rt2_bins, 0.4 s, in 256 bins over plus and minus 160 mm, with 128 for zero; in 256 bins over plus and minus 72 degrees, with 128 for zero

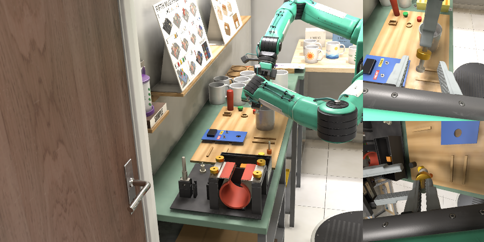R 486 174 201, 6 58 -81, 19 -81 -56, 9. L 479 231 198, 18 -81 -56, -98 -13 -14, 50. Base. Camera 70 1851 849, 38 -84 -39, -92 -38 -7

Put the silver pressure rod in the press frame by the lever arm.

0 128 128 128 128 128 128 255 128 125 127 128 127 128 139 128 128 128
